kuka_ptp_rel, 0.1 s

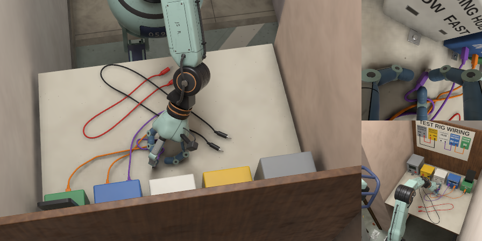R joints -3 19 103 -60 32 151, 582 -82 12, 47 -43 -78, -26 -90 34, 28, tips 0 -23 132, 19 10 132, -19 11 132. Torso joints 127. Base. Camera 1126 -98 1328, -44 6 -90, 16 99 -1

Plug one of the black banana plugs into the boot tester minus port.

PTP_REL {A1 -0.26, A2 -0.90, A3 0.15, A4 0.95, A5 0.58, A6 -0.98}
GRIP(33.0)
